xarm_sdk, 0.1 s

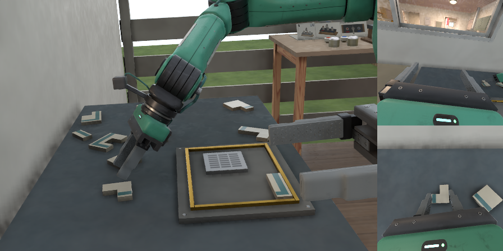R 709 95 58, 57 20 -79, 32 -95 0, 45. L 460 475 256, 100 4 -7, 4 -100 -7, 110. Base. Camera 539 797 414, 4 -93 -36, -100 -3 -5
right.set_servo_cartesian([708.6, 95.2, 57.7, -179.8, -37.4, 18.6])
right.set_gripper_position(344)
left.set_servo_cartesian([460.2, 474.9, 256.5, -135.3, -84.3, -42.3])
left.set_gripper_position(850)
base.move(0.0, 0.0, 0.0)

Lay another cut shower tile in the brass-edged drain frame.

right.set_servo_cartesian([730.5, 93.4, 44.5, -179.9, -38.0, 13.1])
left.set_servo_cartesian([460.3, 475.1, 255.8, -135.1, -84.3, -42.6])
base.move(-0.1, 0.1, 0.0)
